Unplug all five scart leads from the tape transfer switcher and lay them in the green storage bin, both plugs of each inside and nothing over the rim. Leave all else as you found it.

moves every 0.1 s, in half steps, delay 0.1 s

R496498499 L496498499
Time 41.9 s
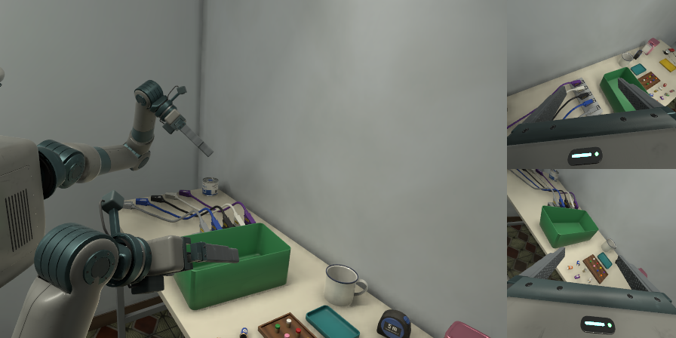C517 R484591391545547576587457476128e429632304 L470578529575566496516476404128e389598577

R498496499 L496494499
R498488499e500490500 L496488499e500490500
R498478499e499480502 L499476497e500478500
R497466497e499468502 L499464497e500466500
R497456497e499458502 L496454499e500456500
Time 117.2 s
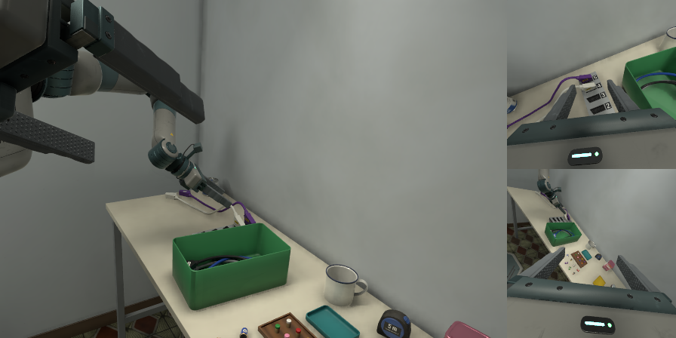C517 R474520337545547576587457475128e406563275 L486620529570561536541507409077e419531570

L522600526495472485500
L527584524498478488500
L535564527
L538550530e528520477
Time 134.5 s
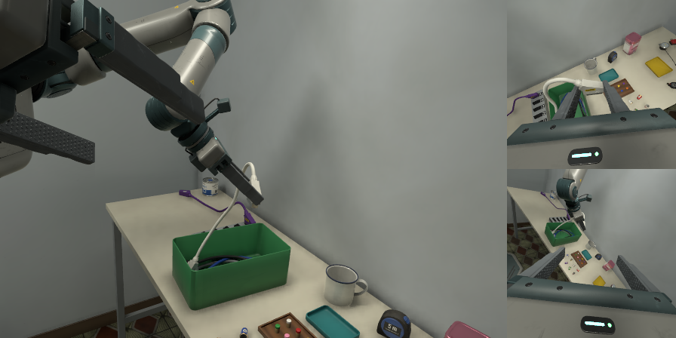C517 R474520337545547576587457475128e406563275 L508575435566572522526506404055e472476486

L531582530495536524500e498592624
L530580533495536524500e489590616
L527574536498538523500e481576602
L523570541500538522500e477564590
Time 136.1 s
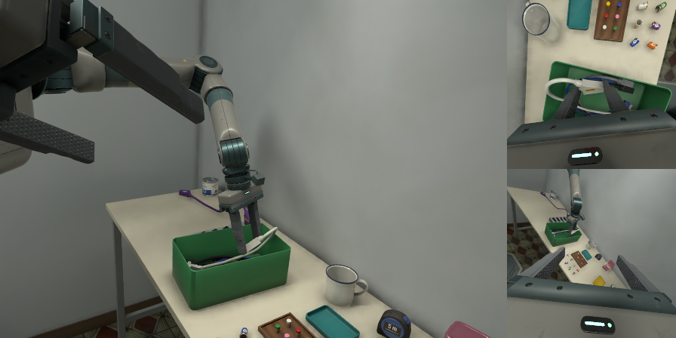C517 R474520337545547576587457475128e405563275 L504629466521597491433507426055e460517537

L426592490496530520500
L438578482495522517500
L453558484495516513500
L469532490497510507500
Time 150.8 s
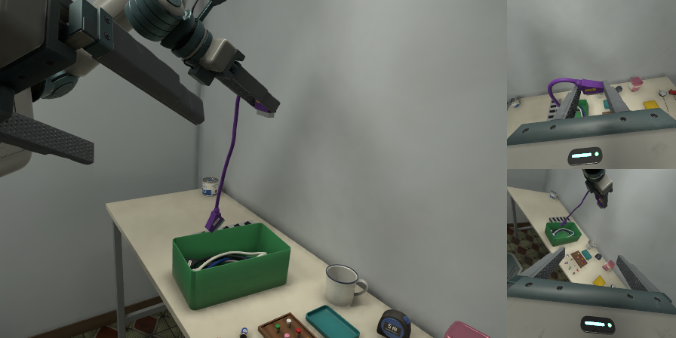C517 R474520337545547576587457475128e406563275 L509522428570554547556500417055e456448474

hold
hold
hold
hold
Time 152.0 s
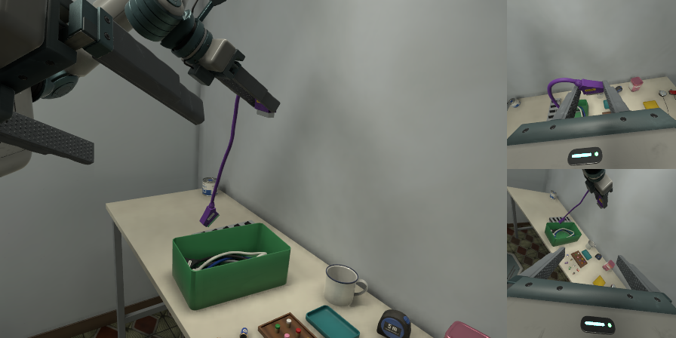C517 R474520337545547576587457475128e406563275 L509522428570554547556500417055e456448474

hold
hold
hold
hold
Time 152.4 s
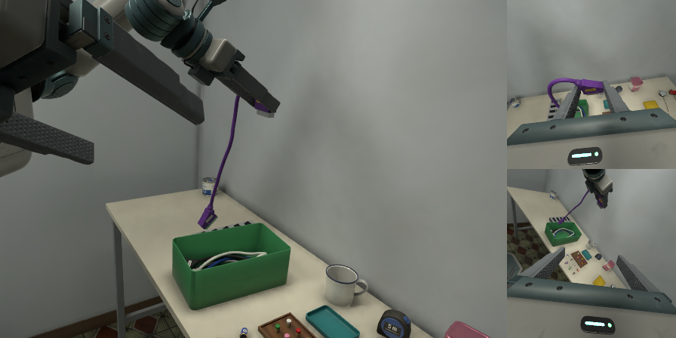C517 R474520337545547576587457475128e406563275 L509522428570554547556500417055e456448474

hold
hold
hold
hold
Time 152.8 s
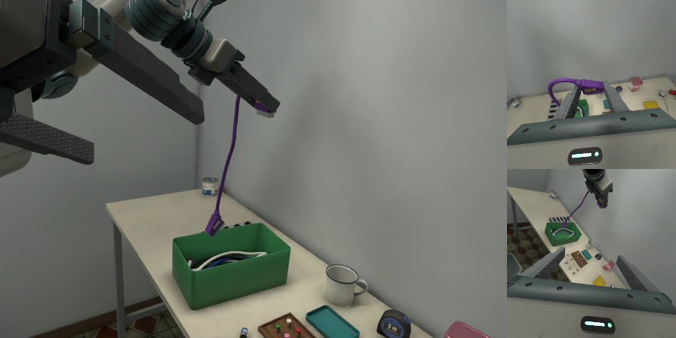C517 R474520337545547576587457475128e406563275 L509522428570554547556500417055e456448474

hold
hold
hold
hold
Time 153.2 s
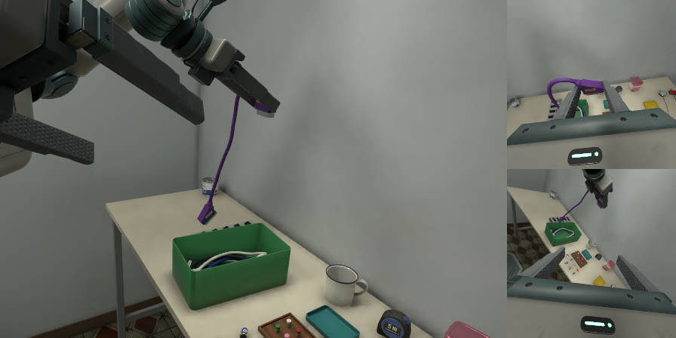C517 R474520337545547576587457475128e406563275 L509522428570554547556500417055e456448474

hold
hold
hold
hold
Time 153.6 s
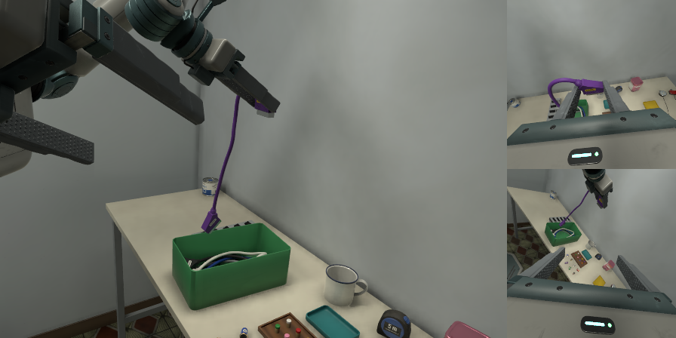C517 R474520337545547576587457475128e406563275 L509522428570554547556500417055e456448474

hold
hold
hold
hold
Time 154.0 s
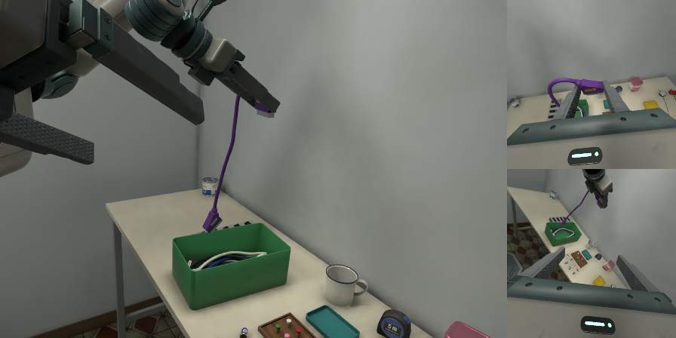C517 R474520337545547576587457475128e406563275 L509522428570554547556500417055e456448474

hold
hold
hold
hold
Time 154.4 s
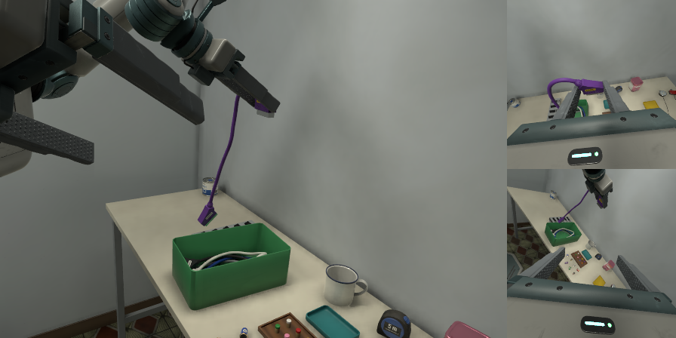C517 R474520337545547576587457475128e406563275 L509522428570554547556500417055e456448474

hold
hold
hold
hold
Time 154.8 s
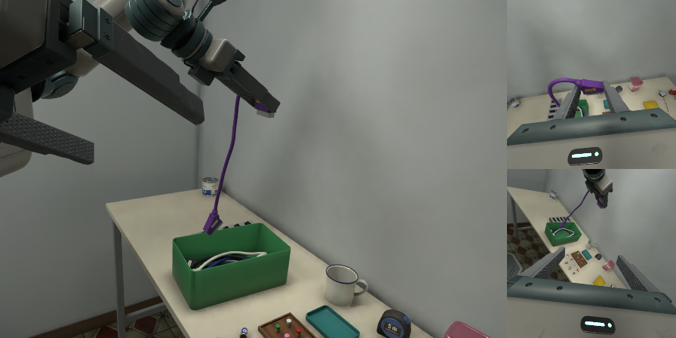C517 R474520337545547576587457475128e406563275 L509522428570554547556500417055e456448474

hold
hold
hold
hold
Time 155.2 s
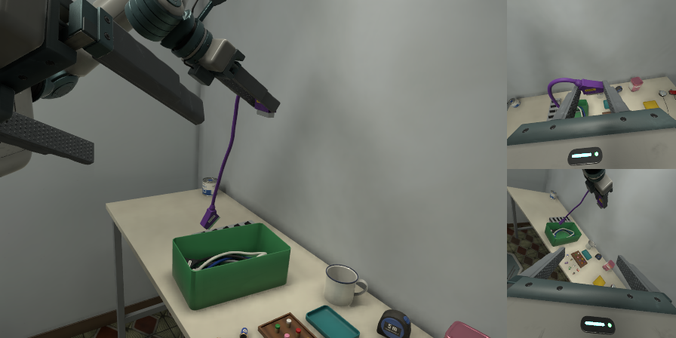C517 R474520337545547576587457475128e406563275 L509522428570554547556500417055e456448474

hold
hold
hold
hold
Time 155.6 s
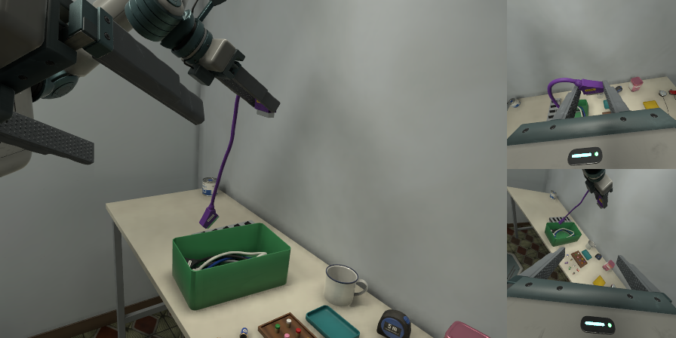C517 R474520337545547576587457475128e406563275 L509522428570554547556500417055e456448474

hold
hold
hold
hold
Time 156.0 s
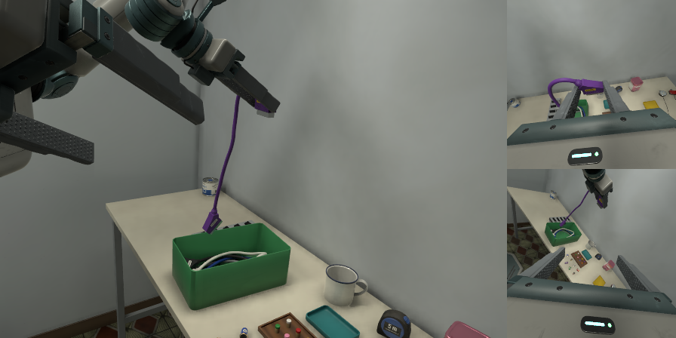C517 R474520337545547576587457475128e406563275 L509522428570554547556500417055e456448474

hold
hold
hold
hold
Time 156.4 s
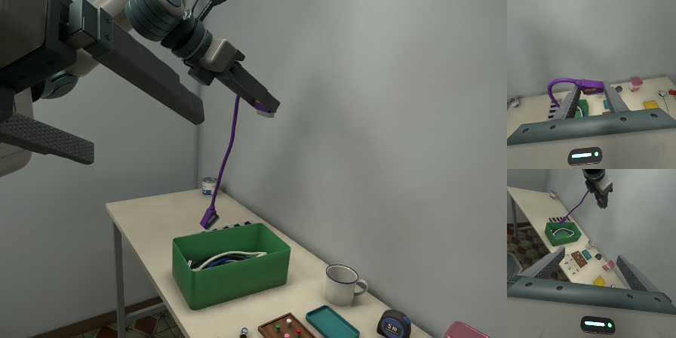C517 R474520337545547576587457475128e406563275 L509522428570554547556500417055e456448474

hold
L497526503
L497558503
L497594503
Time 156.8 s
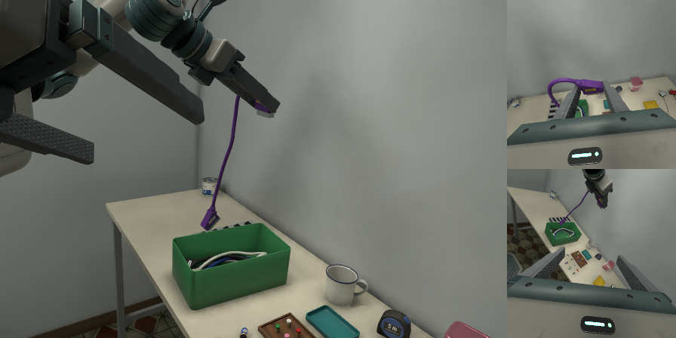C517 R474520337545547576587457475128e406563275 L509524428570554547556500417055e458450473

L494612500
L477618482501498503500e542566441
L461612468501500503500e536564426
L462600470500508506500e529558447
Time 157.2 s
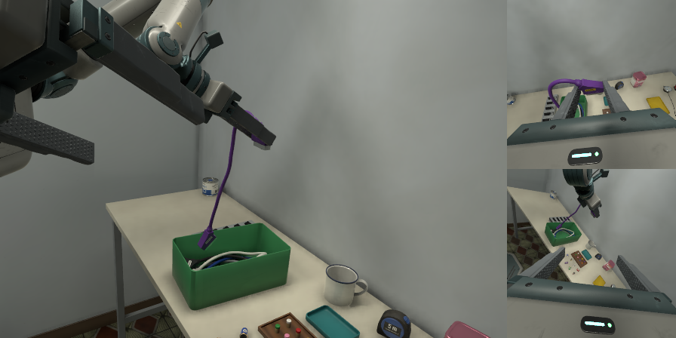C517 R475521337545547576587457475128e406563275 L508541428570554547556500417055e463459467

L479592487497516512500e529552492
L500588515495526517500
L518588535496532522500
L527588547495536524500
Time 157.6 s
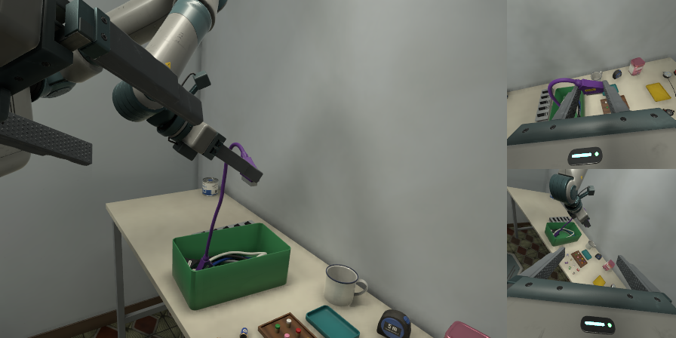C517 R474520336545547576587457475128e406563275 L504559423570558541549503413055e468468463

L527588547494538526500e524560624
L525586544494538526500e521574637
L524588542494538526500e516592646
L525586544495538524500e504592643
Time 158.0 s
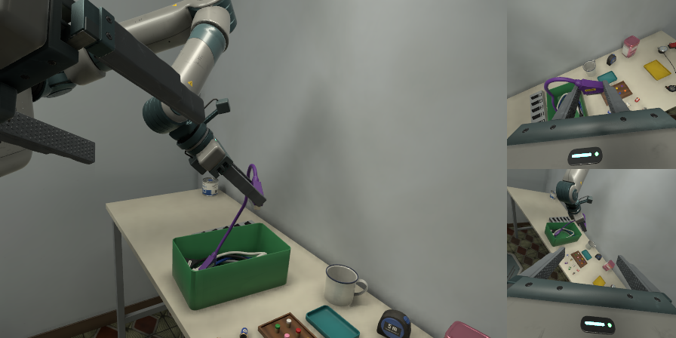C517 R474520337545547576587457475128e406563275 L510576432567571522525506403055e473481489

L525584544495538524500e493592639
L525578546495538524500e482584628
L522574547498538523500e476580615
L520570549502538522500e474570599
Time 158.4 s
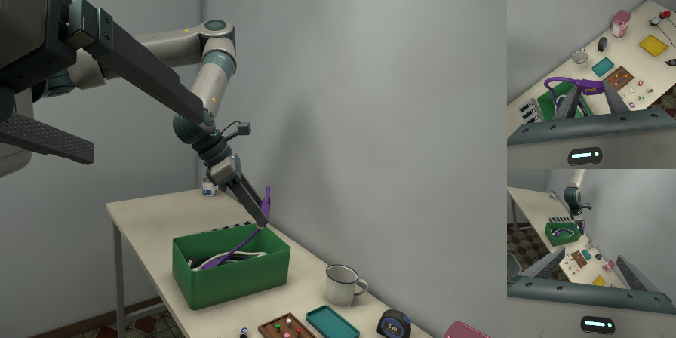C517 R474520337545547576587457475128e406563275 L515592440558581506501506400055e471496512

L519566550505540521500e474554578
L518564548505540519500e474550565
L517562550505540519500e476542555
L511560549507538520500e481542544
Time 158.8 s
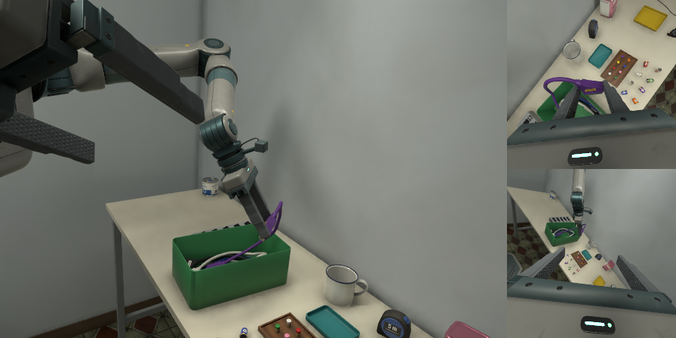C517 R474520337545547576587457475128e406563275 L518604448547588495476507403055e467505525

L502558550507538520500e479540541
L474566554510540519500
L449572557512540518500e475546542
L429574560515540517500e474548544
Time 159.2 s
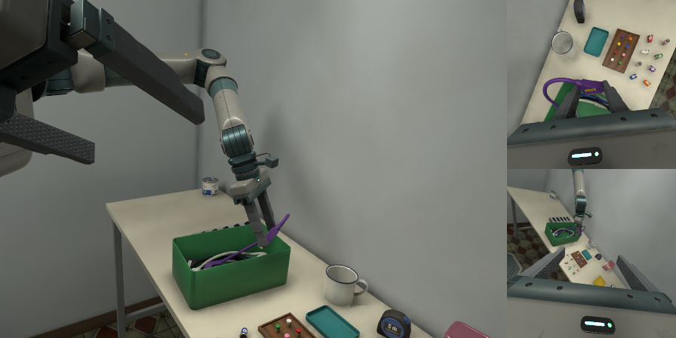C517 R474521337545547576587457475128e406563275 L518614456536593490456508411055e464510531

L417578558512538518500e477542536
L410580538506534517500
L404586516500530517500
L403588494496528516500
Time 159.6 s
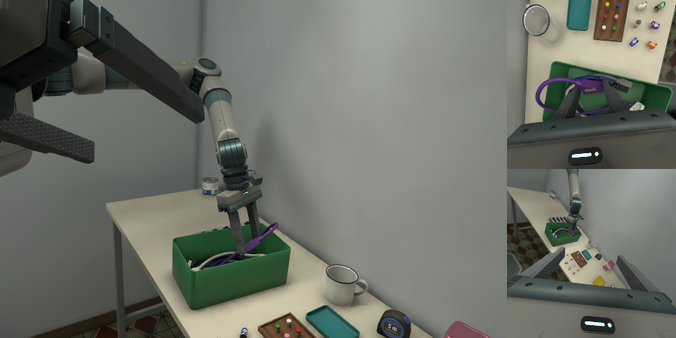C517 R474520337545547576587457475128e406563275 L503630466522597490433507426055e459519539

L408584483492524514500
L421570482491520512500
L439552485492514510500
L462530494
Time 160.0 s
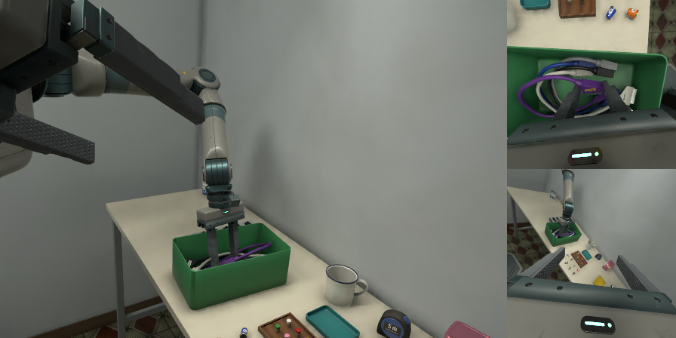C517 R475520337545547576587457475128e406563275 L489644463513598483423499436055e458527539

hold
hold
hold
hold
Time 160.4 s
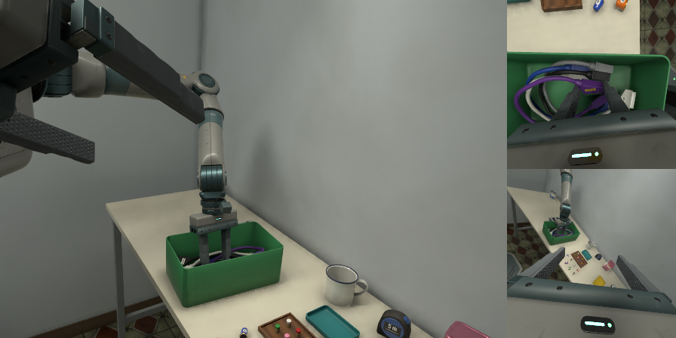C517 R474520337545547576587457475128e406563275 L485646463511598482421497438055e458528539

hold
L497498501500500500520
hold
hold
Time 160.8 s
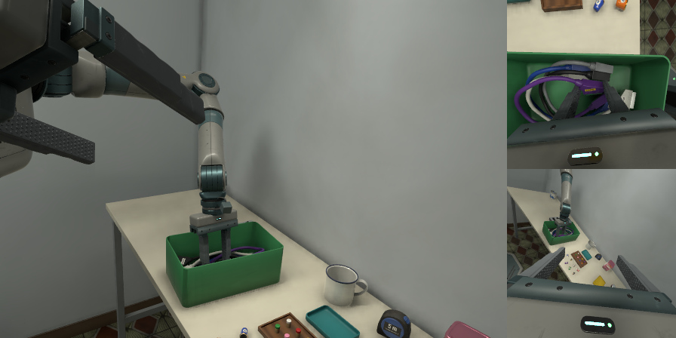C517 R475520337545547576587457475128e406563275 L485646463511598482421497438055e458528539

L498498499
L501488503
L505470509
L510444519
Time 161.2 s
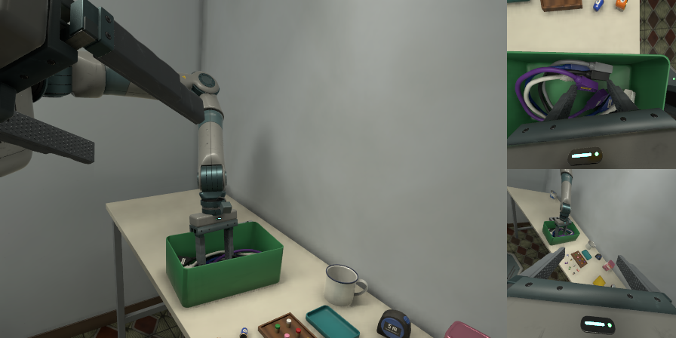C517 R474520337545547576587457475128e406563275 L485646463510598482421497438075e457527540

L513420527
L514402536
L514394542
L510390545e450458551
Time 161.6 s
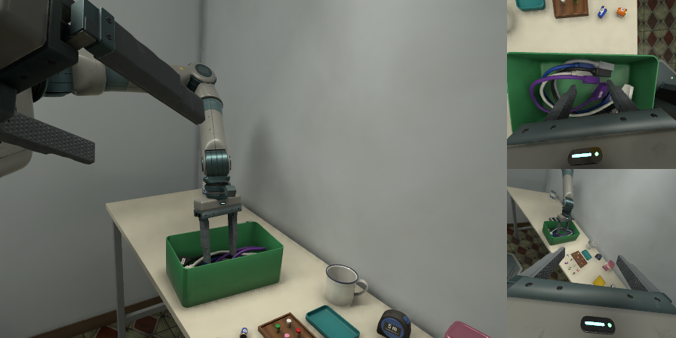C517 R474520337545547576587457475128e406563275 L488632468511598482422497438075e452517547

L506390545496500499500
L498392542492500493500
L492396538484500485500
L486410531482500484500
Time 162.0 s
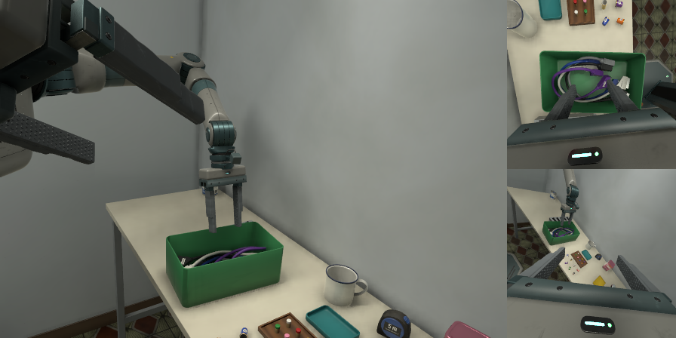C517 R475520337545547576587457475128e406563275 L489612476513597479421497438075e438512559

L485430522484500485500
L489454513488500491500
hold
hold
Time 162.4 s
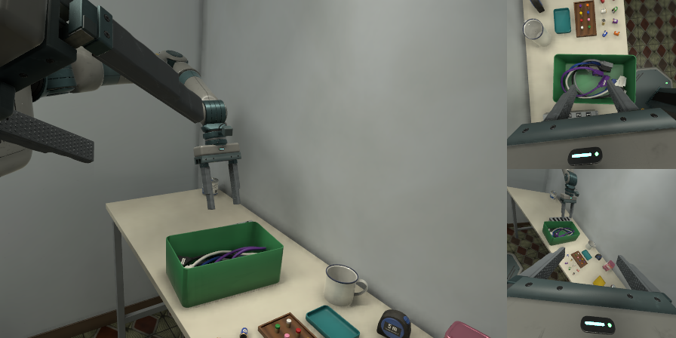C517 R474520337545547576587457475128e406563275 L487601480521593470421498438075e426513567

hold
hold
hold
hold
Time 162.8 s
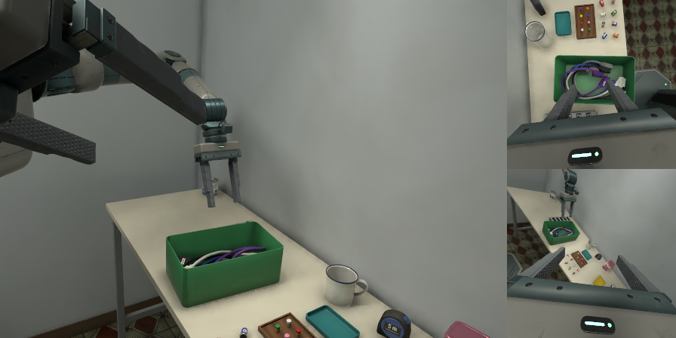C517 R475520337545547576587457475128e406563275 L487601479521593469421497438075e426513567

hold
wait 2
L496498499
hold
hold
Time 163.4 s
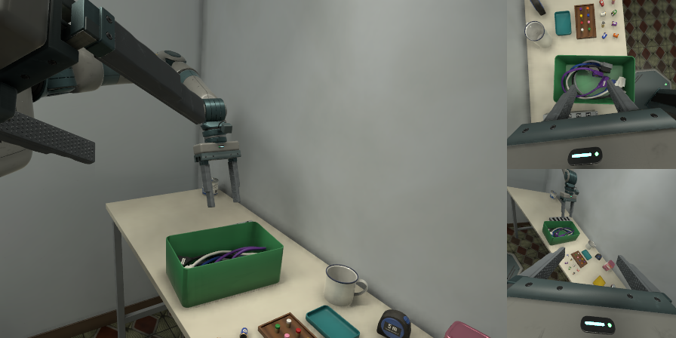C517 R475520337545547576587457475128e406563275 L487601479521593469421497438075e426513567

hold
hold
hold
hold
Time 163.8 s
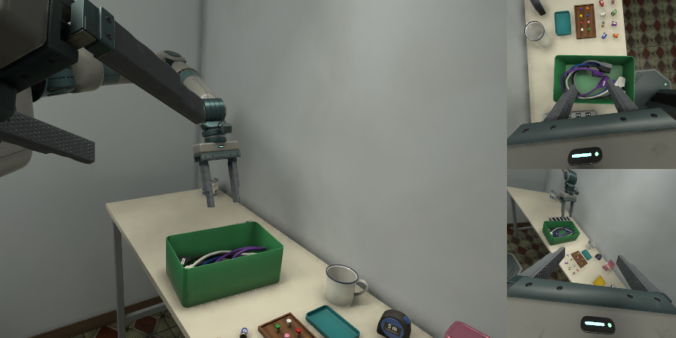C517 R474520337545547576587457475128e406563275 L487601479521593469421497438075e426513567

hold
hold
hold
hold
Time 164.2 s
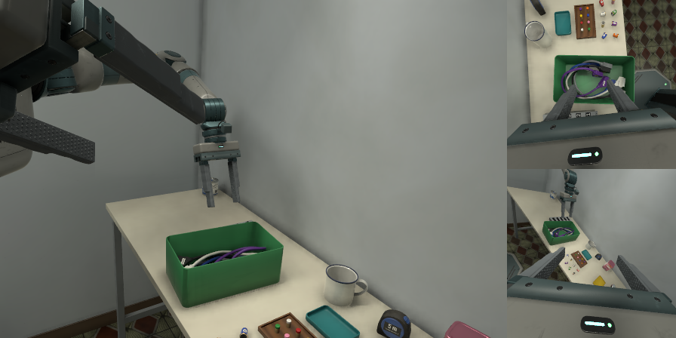C517 R474520337545547576587457475128e406563275 L487601479521593469421497438075e426513567

done
